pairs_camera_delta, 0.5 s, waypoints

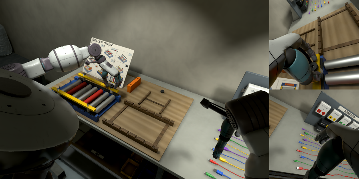R 314 177 595, -6 81 59, 72 -38 59, 119, tips 21 -14 152, 30 130 154, 6 130 155. L -155 -28 1157, -6 81 58, -97 -18 16, 35, tips 22 -30 153, 30 -86 154, 6 -86 154. Base. Camera 795, 6 -81 -59

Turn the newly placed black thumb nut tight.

R: position x=+0 y=+0 z=+0 thumb thumb_x=+0 thumb_y=+0 thumb_z=+0 | L: position x=+48 y=+0 z=+6 rotation rx=+0.3 ry=-0.2 rz=+0.4 grip=-2 thumb thumb_x=+0 thumb_y=-2 thumb_z=+0 index index_x=+0 index_y=+0 index_z=+0 middle middle_x=+0 middle_y=+0 middle_z=+0 | base forward=+0 left=+0 turn_left=+0.0
